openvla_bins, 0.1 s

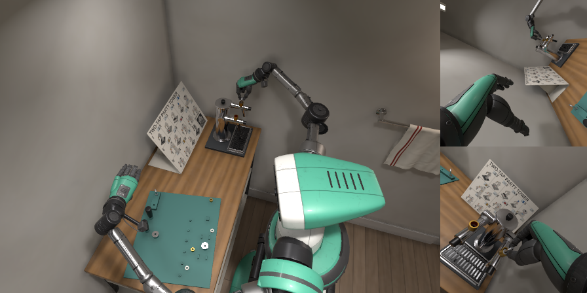R 113 -255 1561, -10 64 76, -99 -15 0, 0, tips 15 36 125, 16 54 126, 6 45 64, -10 43 56, -22 42 51. L -325 140 1083, -26 3 97, -40 91 -13, 96, tips 15 12 123, 21 -106 124, 4 -106 125, -13 -107 122, -28 -104 102. Base. Camera 2084, 2 -65 -76

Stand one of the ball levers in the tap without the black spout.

128 128 128 128 128 128 0 128 128 128 128 128 128 128 128 128 128 128 128 128 128 128 128 128 128 128 128 128 255 128 128 128 128 128 128 128 128 128 128 128 128 128 128 128 128 128 128
